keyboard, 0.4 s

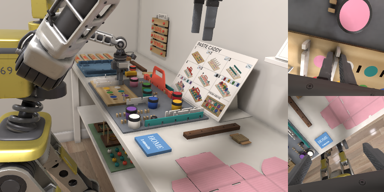R 146 80 648, 0 100 0, 4 0 -100, 110. L -106 450 1310, 0 100 0, 41 0 -91, 15. Base. Camera 487, 2 37 93, 100 -6 0

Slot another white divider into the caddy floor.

L> d7 r47 s14
